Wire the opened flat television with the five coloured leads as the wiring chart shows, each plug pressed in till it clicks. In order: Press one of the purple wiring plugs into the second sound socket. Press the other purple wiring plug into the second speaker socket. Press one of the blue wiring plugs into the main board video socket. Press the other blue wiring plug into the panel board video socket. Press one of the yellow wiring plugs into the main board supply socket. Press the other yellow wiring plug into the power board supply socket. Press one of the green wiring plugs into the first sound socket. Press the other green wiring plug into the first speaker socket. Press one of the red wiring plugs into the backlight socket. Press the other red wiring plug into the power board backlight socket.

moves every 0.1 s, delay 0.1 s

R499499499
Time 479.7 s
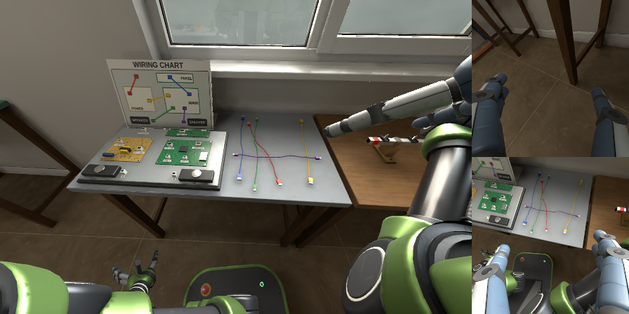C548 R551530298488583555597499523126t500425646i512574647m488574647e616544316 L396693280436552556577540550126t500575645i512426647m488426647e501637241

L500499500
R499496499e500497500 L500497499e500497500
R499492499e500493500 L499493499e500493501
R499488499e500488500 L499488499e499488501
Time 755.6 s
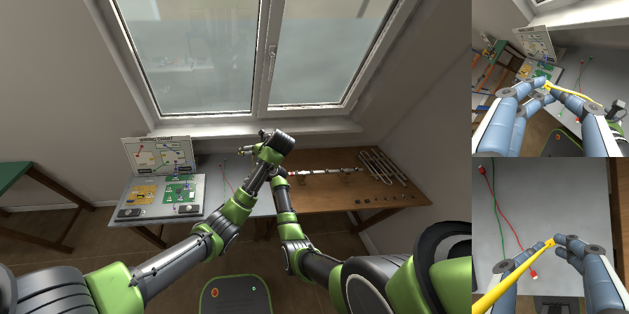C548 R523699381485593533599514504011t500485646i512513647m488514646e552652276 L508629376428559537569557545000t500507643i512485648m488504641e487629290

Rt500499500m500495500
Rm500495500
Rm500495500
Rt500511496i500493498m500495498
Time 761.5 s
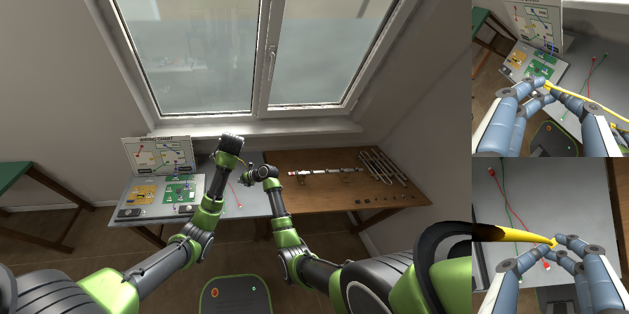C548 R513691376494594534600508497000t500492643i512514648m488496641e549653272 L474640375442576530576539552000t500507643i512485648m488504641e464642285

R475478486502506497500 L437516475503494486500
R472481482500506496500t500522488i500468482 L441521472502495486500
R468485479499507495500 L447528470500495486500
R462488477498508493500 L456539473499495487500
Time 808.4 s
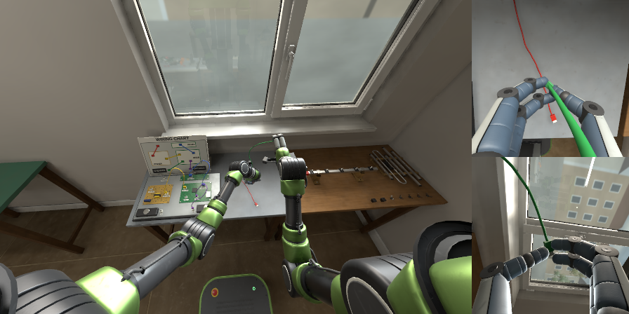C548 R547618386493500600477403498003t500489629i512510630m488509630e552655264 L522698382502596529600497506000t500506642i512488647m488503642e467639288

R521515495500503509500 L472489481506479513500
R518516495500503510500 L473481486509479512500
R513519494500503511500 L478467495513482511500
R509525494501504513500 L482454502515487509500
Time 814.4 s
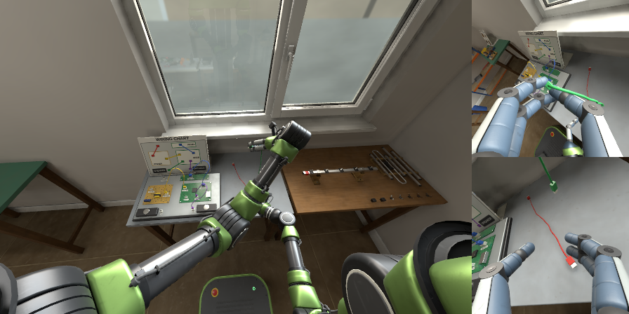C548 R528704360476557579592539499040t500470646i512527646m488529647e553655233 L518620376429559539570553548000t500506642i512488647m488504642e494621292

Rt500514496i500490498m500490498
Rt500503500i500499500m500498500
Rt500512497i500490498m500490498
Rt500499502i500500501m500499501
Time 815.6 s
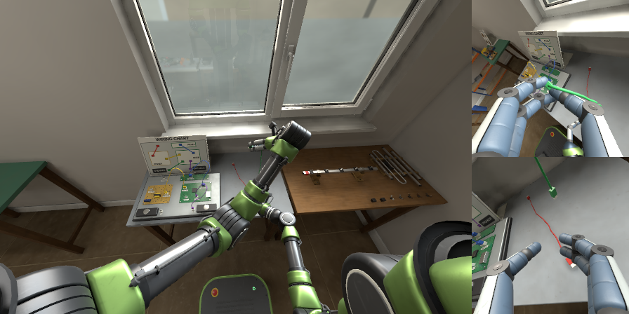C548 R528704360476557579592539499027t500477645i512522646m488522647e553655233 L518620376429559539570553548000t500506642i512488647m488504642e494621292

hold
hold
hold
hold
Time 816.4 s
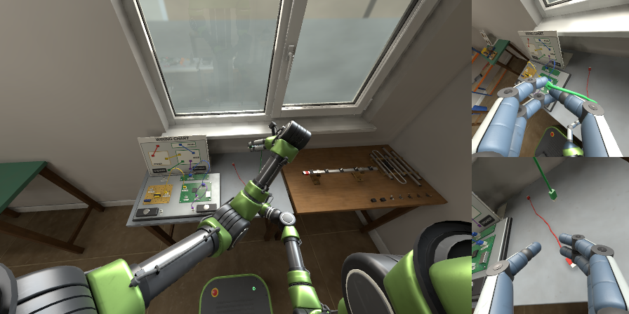C548 R528704360476557579592539499027t500477645i512522646m488522647e553655233 L518620376429559539570553548000t500506642i512488647m488504642e494621292

hold
hold
hold
hold
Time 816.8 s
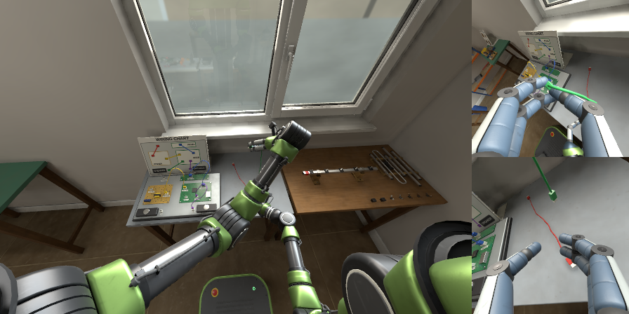C548 R528704360476557579592539499027t500477645i512522646m488522647e553655233 L518620376429559539570553548000t500506642i512488647m488504642e494621292

hold
hold
hold
R499495509498497500500
R500490520496493500500
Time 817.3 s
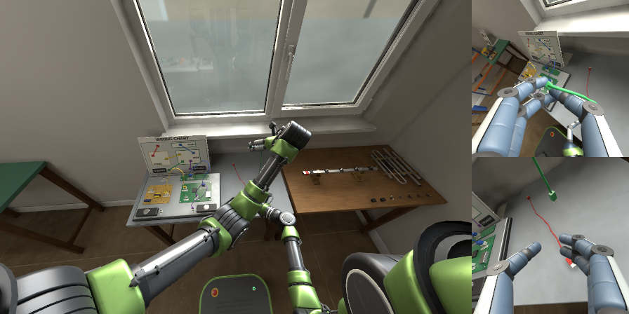C548 R527704360476557579592539499027t500477645i512522646m488522647e553655233 L518620376429559539570553548000t500506642i512488647m488504642e494621292

R503486531491488499500
R506486536487485497500
R511488537482486495500
R515490534480488492500
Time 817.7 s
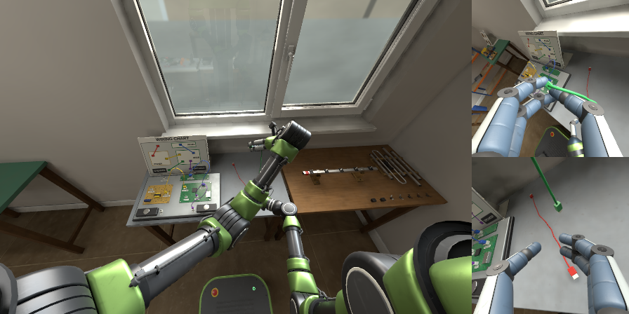C548 R528701367469562572592539506028t500477645i512522646m488522647e553656244 L518620376429559539570553548000t500506642i512488647m488504642e494621292

R517493532478492490500
R516495529478495488500
R510497524480498488500
R502499518483499489500
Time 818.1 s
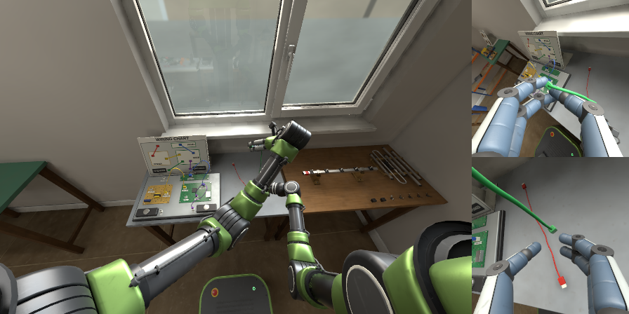C548 R533700378470581550595531508028t500477645i512522646m488522647e556654268 L518620376429559539570553548000t500506642i512488647m488504642e494622292

R495501513487499491500
R493501509490499493500
R494500505494499495500
hold
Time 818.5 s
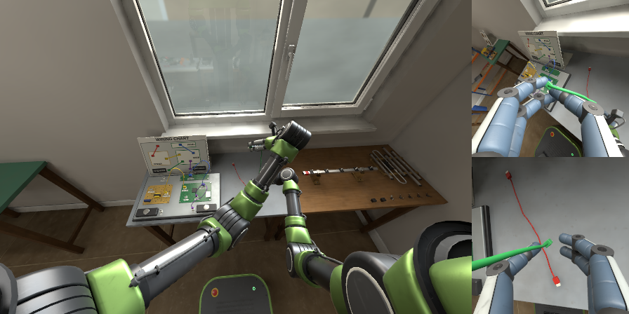C548 R533701382477590538597522505028t500477645i512522646m488522647e555652276 L518620376429559539570553548000t500506642i512488647m488504642e494622292

hold
hold
hold
R499499498500497500500t500505500i500496500m500495500
R499499496499494499500
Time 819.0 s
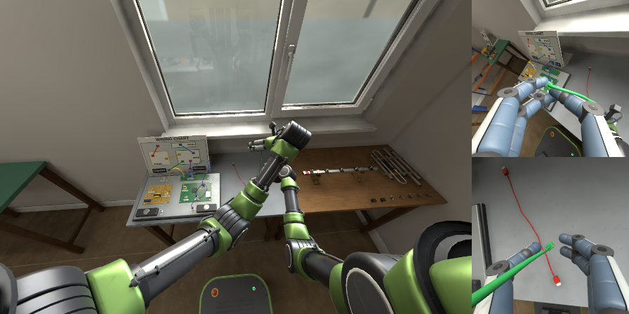C548 R532701383479591536598521505027t500477645i512522646m488522647e555652277 L518620376429559539570553548000t500506642i512488647m488504642e494622292

R499499495499491499500t500501500i500499500m500499500
R500499495499491499500t500506498i500495499m500494498
R500499496499493499500t500501500i500498500m500499500
Rt500505499i500496499m500496499
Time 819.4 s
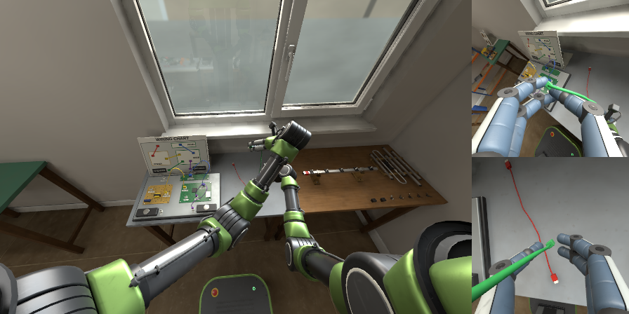C548 R532701381477591533597520513017t500483645i512517646m488516646e556651279 L518620376429559539570553548000t500506642i512488647m488504642e494622292

Rt500509497i500493498m500493498
R499499499500499500500t500498501i500501501m500501501
Rm500503501
Rt500494502
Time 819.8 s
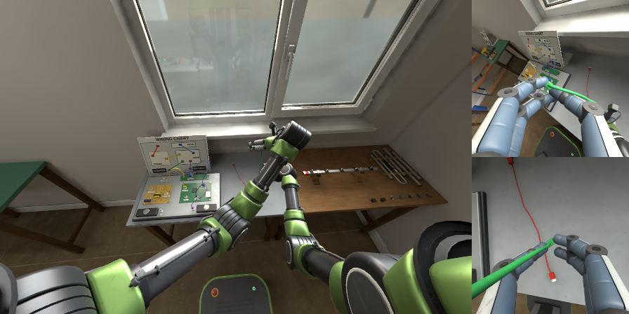C548 R532701381476592532597520515011t500486644i512514646m488514646e556651280 L518620376429559539570553548000t500506642i512488647m488504642e494622292

hold
hold
hold
hold
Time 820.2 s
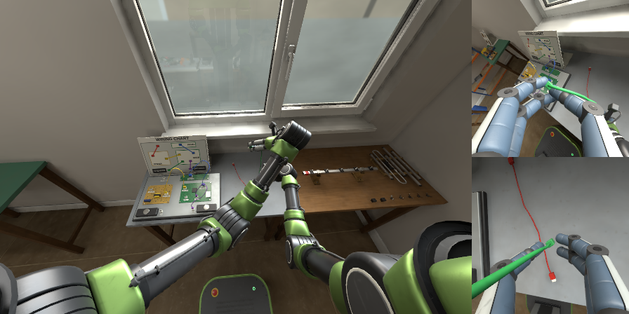C548 R532701381476592532597520515017t500482645i512517647m488517646e556651280 L518620376429559539570553548000t500506642i512488647m488504642e494622292

R498499498500503500500t500505500i500494500m500495500
R498499498500506500500
Rt500505500i500494500m500495500
Rt500505500i500494500m500495500
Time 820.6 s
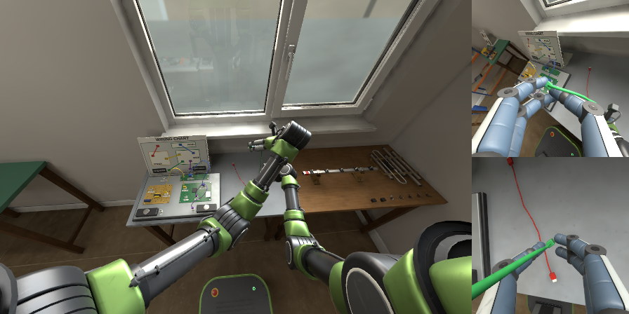C548 R532701381477592533597520513011t500485645i512513647m488514647e556651279 L518620376429559539570553548000t500506642i512488647m488504642e494622292

R499499499t500505500i500494500m500495500
Rt500499500i500499499m500495500
Rt500499500m500495500
Rt500508497i500492497m500496498
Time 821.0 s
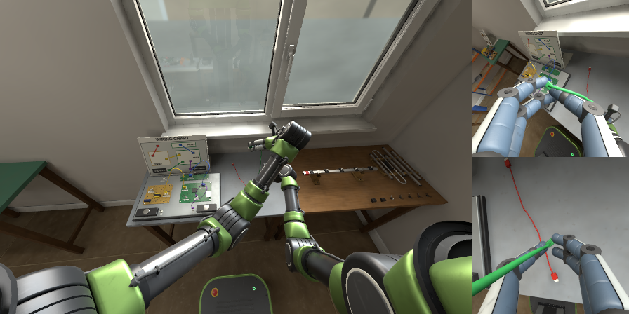C548 R532701381478592533597520510004t500488646i512511648m488508647e555651278 L518620376429559539570553548000t500506642i512488647m488504642e494622292

Rt500521491i500483494m500489494
Rt500529483i500475488m500482489
Rt500528481i500470484m500482489
Rt500525484i500468482m500485492
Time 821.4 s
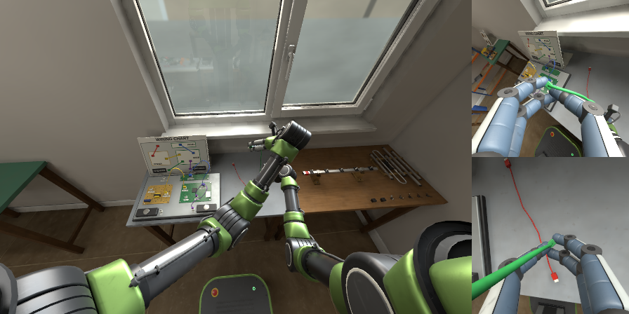C548 R532701381478592533597520510000t500494644i512512648m488500643e555651278 L518620376429559539570553548000t500506642i512488647m488504642e494622292

Rt500523486i500467482
Ri500466481m500487493
hold
hold
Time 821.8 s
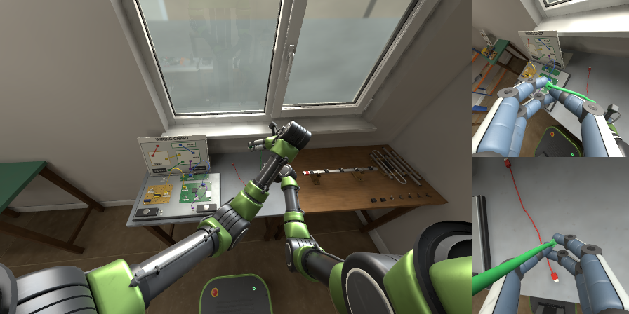C548 R532701381478592533597520510000t500495643i512512648m488498642e555651278 L518620376429559539570553548000t500506642i512488647m488504642e494622292

R496497497500502499500 L488504500499500498500
R493496496499503498500 L476509502499499495500
R488493493499506496500 L459516504498498491500
R485490492500507495500 L446520504498498488500
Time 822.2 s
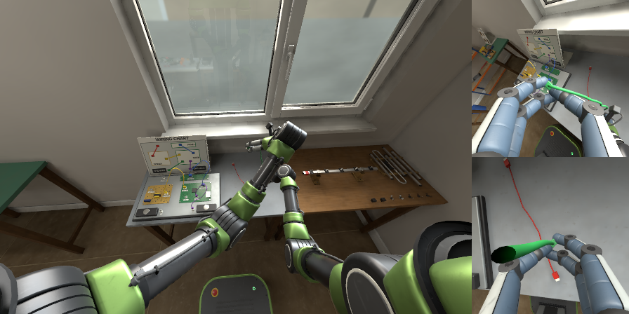C548 R531700381479592533598519508000t500495643i512512648m488498642e555652277 L514622377430561538571552548000t500506642i512488647m488504642e492623292

R482487490500509494500t500522487i500466480 L437523502499498486500
R481483491501510495500 L433523498499498485500
R480481490501511495500 L431521493500498485500
R479478489502511496500 L431519489500498485500
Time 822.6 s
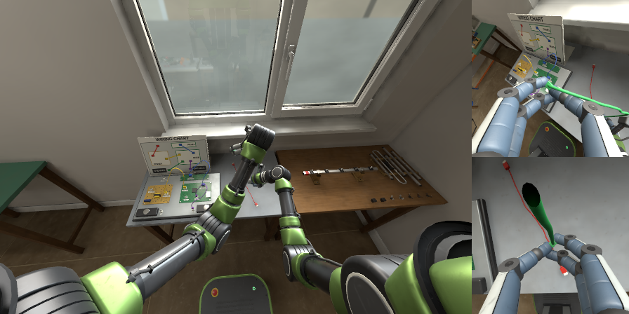C548 R526696378489593535599513498000t500495643i512512648m488498642e553653271 L494630377441573535578540549000t500506642i512488647m488504642e476634290

R478477488502511497500 L432517483501498486500
R477475487502512497500 L433517478502499486500
R475475486502513498500 L435517472502499486500
R474475484502513498500 L437518468501500487500
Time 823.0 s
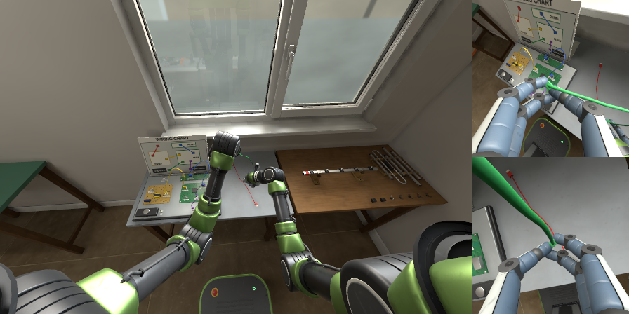C548 R519689374497593538598509485000t500495643i512512648m488498642e551654266 L473636372453580536582526550000t500506642i512488647m488504642e461644283

R472478482501514498500 L442522463500500488500
R470483479499514497500t500521488i500465479 L449528461498501490500
R469491477497515496500 L458538462495501491500
R468495476495516494500 L466547465493501493500
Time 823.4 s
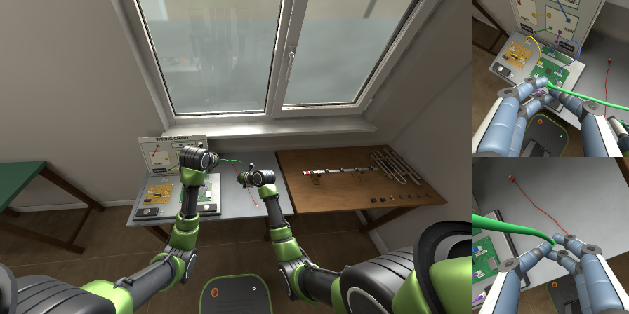C548 R512683370504593538596507472000t500494643i512512648m488498642e550655264 L458643362462585536585517549000t500506642i512488647m488504642e452650273

R465493479496519494500 L473554471493501492500
R461487484498520493500 L478557476495501492500
R459479490501521494500 L483553485498500492500
R460475495502520494500 L488546494501499493500
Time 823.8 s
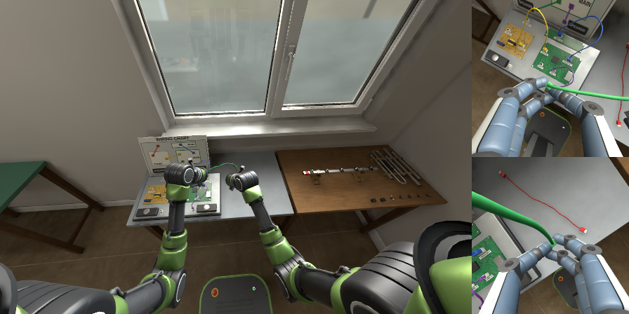C548 R500680363519593531587498452000t500494643i512512648m488498642e544654265 L449661353471591530587512547000t500506642i512488647m488504642e445655255

R466474498503517495500 L493536502503498495500
R473478500502513496500 L496527506504498497500
R483485500502509497500 L499517505
L500508503
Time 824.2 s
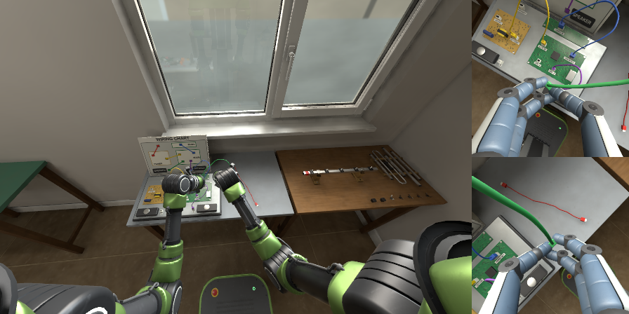C548 R491673363529591530578496438000t500494643i512512648m488498642e537652271 L448672354475591532587507549000t500506642i512488647m488504642e444656249

R497496499t500521488i500465478
hold
Lt500477486
hold
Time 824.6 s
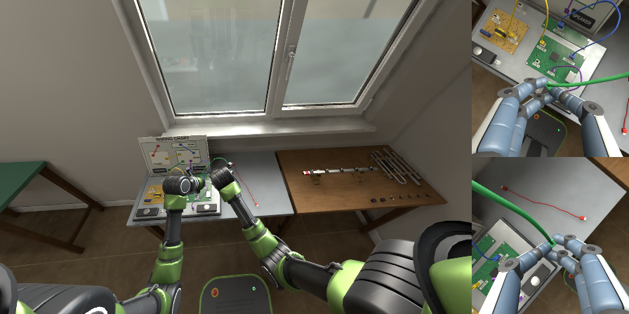C548 R490672363530591530577495436000t500494643i512512648m488498642e536652271 L447672355475591533587506549000t500506642i512488647m488504642e444656249

hold
hold
L501499499
R502500499 L502499499
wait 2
Rt500521489i500464477
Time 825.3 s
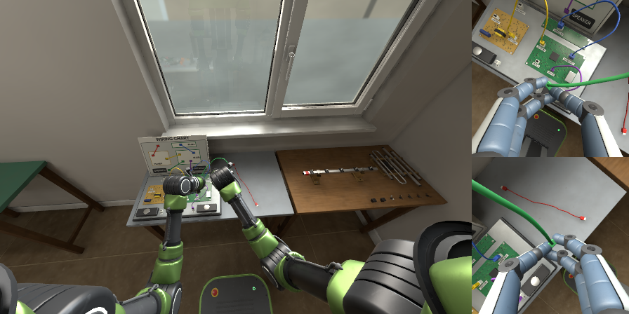C548 R490672363530591530577495436000t500494643i512512648m488498642e536652271 L448672355475591533587506549000t500506642i512488647m488504642e444656249

hold
hold
hold
B500504500
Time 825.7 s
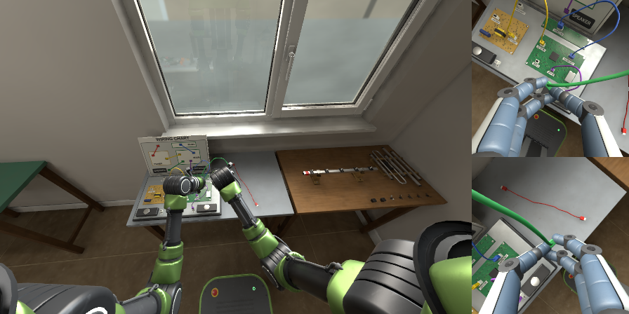C548 R490672363530591530577495436000t500493644i512511648m488497642e536652271 L448672355475591533587506549000t500506642i512488647m488504642e444656249

B500514500
L499500499500500499500 B500526499
L496500499 B500538499
B500548499
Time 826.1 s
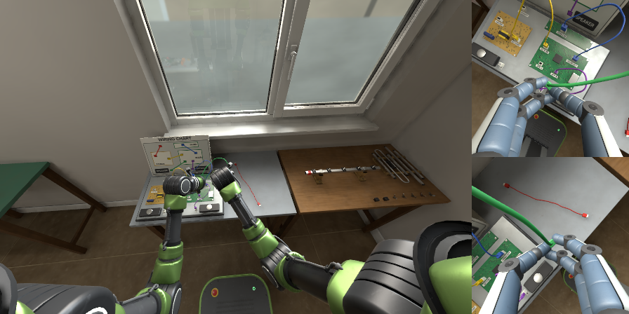C548 R489673363529591530577496437000t500493644i512511648m488497642e535652271 L447672354474591533587507549000t500506642i512488647m488504642e444656248

R496499499 L496500499 B500556499
B500561499
B499564499
B499565499
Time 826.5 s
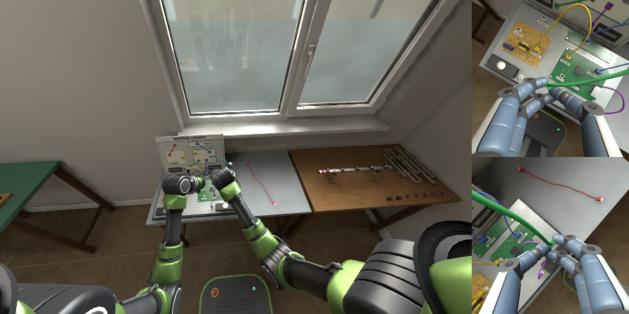C548 R490672363530591530577495436000t500493644i512511648m488497642e536652271 L448672355475591533587506549000t500506642i512488647m488504642e444656249

B500563499
B500560499
B500554499
B500546499
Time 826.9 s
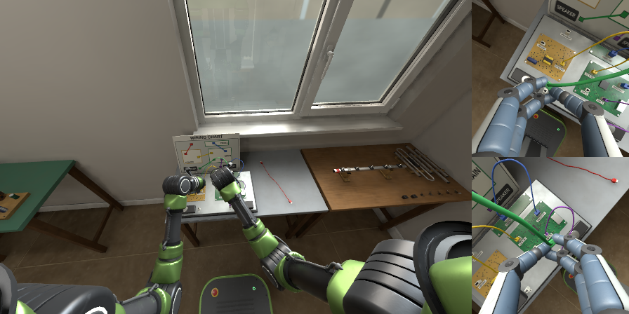C548 R490673363530591530577495436000t500493644i512511648m488497642e537652271 L448673355476591533587505549000t500506642i512488647m488504642e445656249

B500535499
B500524500
B500512500
hold
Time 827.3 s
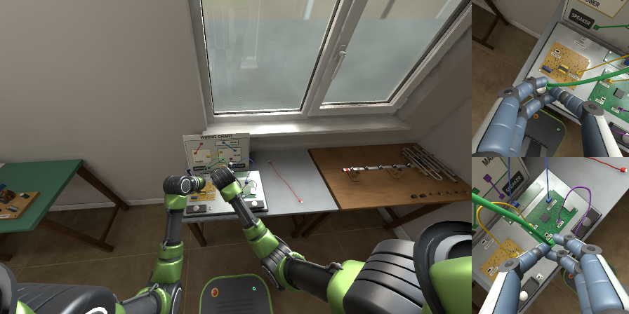C548 R491672363530591530577495436000t500493644i512511648m488497642e539652271 L449673355476591533587505549000t500506642i512488647m488504642e447656249

hold
hold
hold
hold
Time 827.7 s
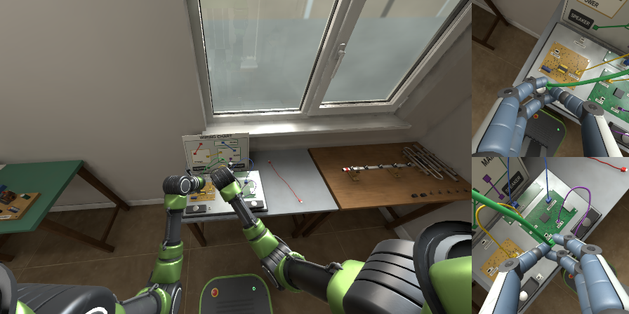C548 R490673363530591530577495436000t500493644i512511648m488497642e535652271 L447672355475591533587506549000t500506642i512488647m488504642e443656249

hold
L501499499
hold
R502502498 L502500498
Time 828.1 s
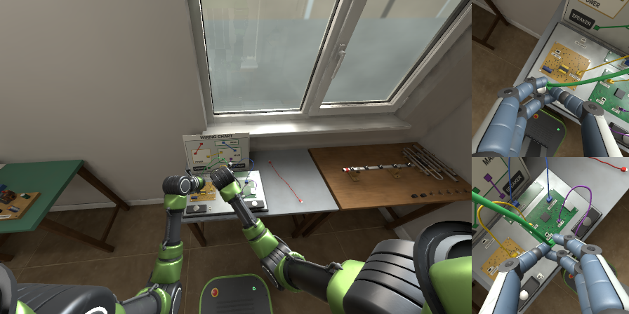C548 R490672363530591530577495436000t500493644i512511648m488497642e536652271 L448672355475591533587506549000t500506642i512488647m488504642e444656249

R502512495t500521489i500464476 L502506495
R502525491 L502513491
R503541488 L503521487
R503553488500499499500 L503526487
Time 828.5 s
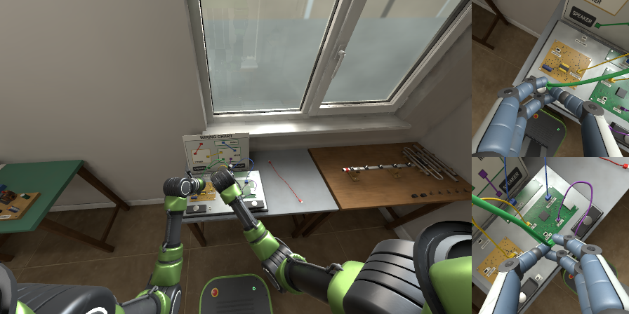C548 R490677362530591530577495436000t500493644i512510647m488497642e537652270 L448675353475591533587506549000t500506642i512488647m488504642e444656247

R502558494 L503528493500499500500
R500556502500498500500 L502526501501499500500
R499548508 L501523507
R500537510 L500518509
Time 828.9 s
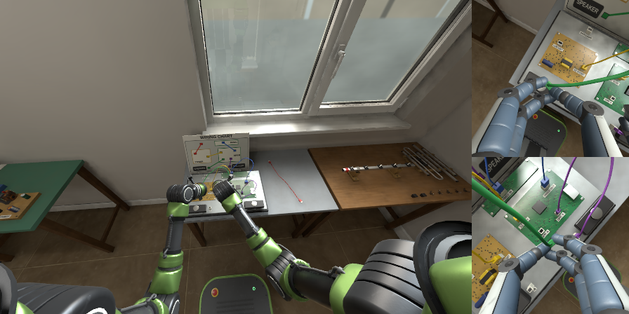C548 R491696361530591530578494437000t500492645i512510647m488496642e540654266 L449684352475591533586506550000t500506642i512488647m488504642e444656242

R500523507 L500511506500500500500
hold
L501502500
R501500499 L501500499
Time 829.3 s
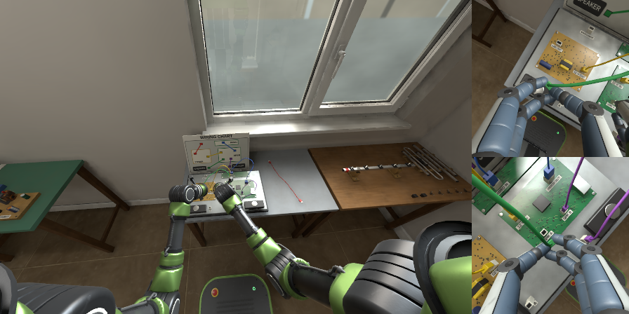C548 R490702363530591530578495438000t500492645i512510647m488496642e540653266 L449687354475591533586506550000t500506642i512488647m488504642e444656243

hold
hold
hold
hold
R502501503499498504500
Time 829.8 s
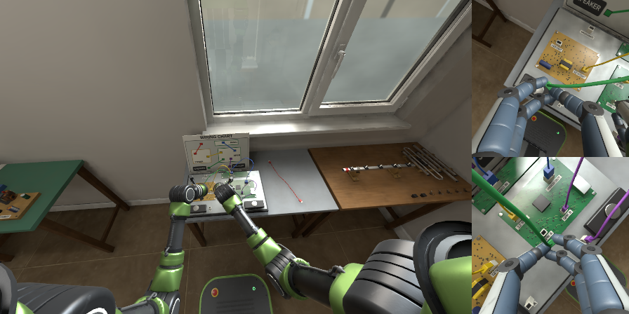C548 R491702363530591530578495438000t500492645i512510647m488496642e540653266 L449687354475591533586506550000t500506642i512488647m488504642e444656243

R503504508498495508500
R505507513496491513500
R506508515496490514500
R505509514497492512500
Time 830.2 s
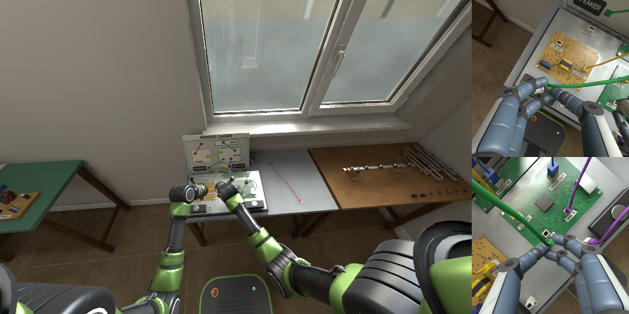C548 R491704366521594529582500443000t500492645i512510647m488496642e542654267 L449687354475591533586506550000t500506642i512488647m488504642e444656243

R503510511
R502509507
R502507503
R502504502
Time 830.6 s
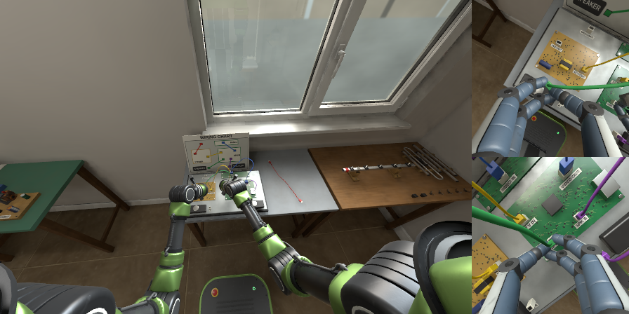C548 R492706369511595528585505447000t500492645i512510647m488496642e542653268 L449687354475591533586506550000t500506642i512488647m488504642e444656243

R501502502
R499501501
R497501500
R496501498
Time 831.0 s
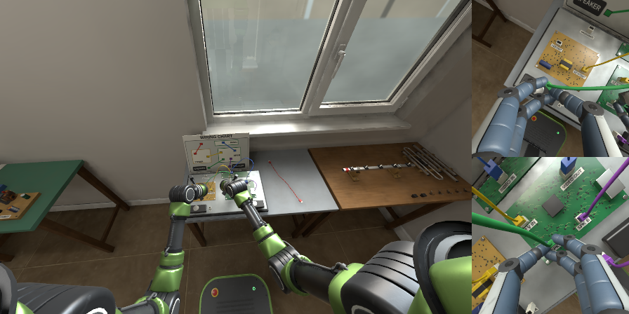C548 R492708370511595528585506447000t500492645i512510647m488496642e542653269 L449687354475591533586506550000t500506642i512488647m488504642e444656243

R497501496
R499500495
R501500495
R503500496
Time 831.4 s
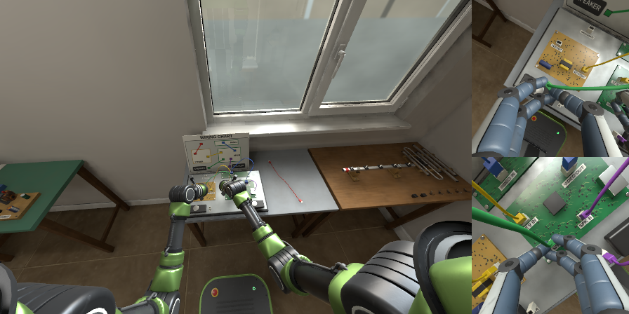C548 R491708369511595528585506447000t500492645i512510647m488496642e542653269 L449687354475591533586506550000t500506642i512488647m488504642e444656243

R504501498
R505501500
R504502502
R503502503
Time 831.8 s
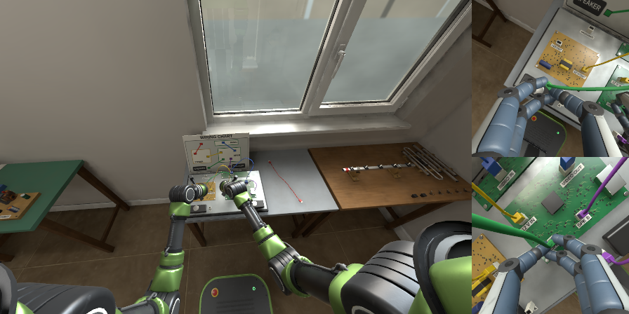C548 R492708369511595528585506447000t500492645i512510647m488496642e543653268 L449687354475591533586506550000t500506642i512488647m488504642e444656243

R501502503
R500503502
R499503500
R498503499
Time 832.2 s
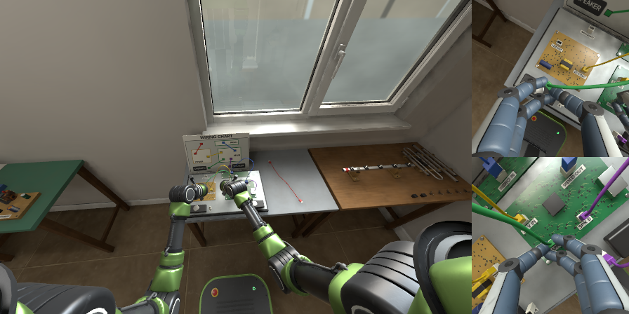C548 R492709370511595528585506447000t500492645i512510647m488496642e542653269 L449687354475591533586506550000t500506642i512488647m488504642e444656243

R498502497
R499503496
R501503496
R502503497
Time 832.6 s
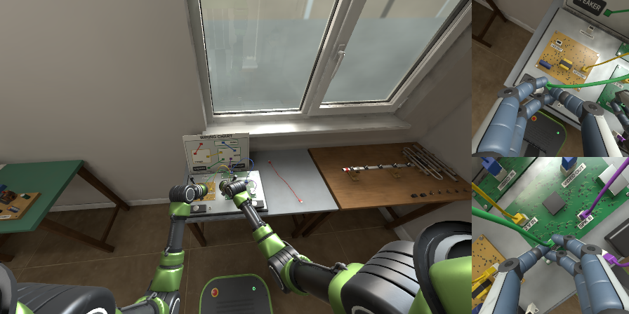C548 R491709370511595528585506447000t500492645i512510647m488496642e542653269 L449687354475591533586506550000t500506642i512488647m488504642e444656243

R503503498
R503504499
R503504500
R502504500
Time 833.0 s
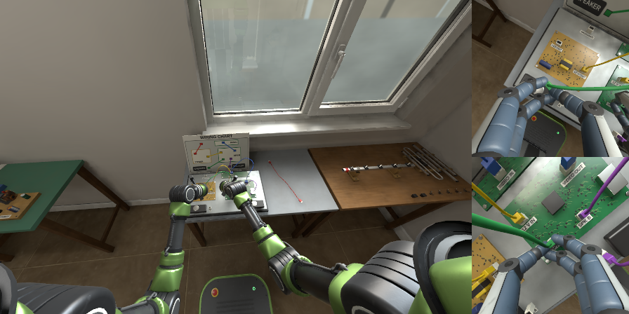C548 R492709369511595528585506447000t500492645i512510646m488496642e542653269 L449687354475591533586506550000t500506642i512488647m488504642e444656243

hold
R501504499
hold
hold
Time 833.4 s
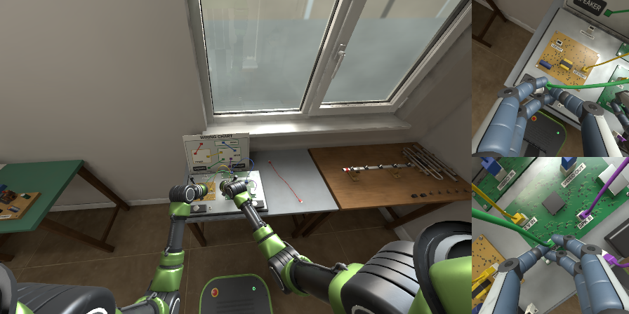C548 R492709370511595528585506447000t500492645i512509646m488496642e542653269 L449687354475591533586506550000t500506642i512488647m488504642e444656243

hold
R502505498500498500500
R502506498500496500500
R503508497
R503509497
